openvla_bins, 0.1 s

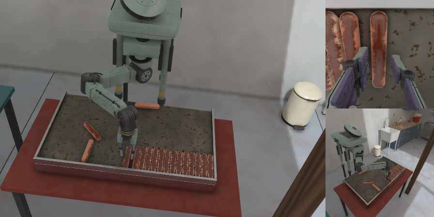R -168 208 1591, -8 73 68, -99 -12 0, 36. Base. Camera 1284, 9 -73 -68

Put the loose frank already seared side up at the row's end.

124 120 126 129 123 123 83 128 128 128
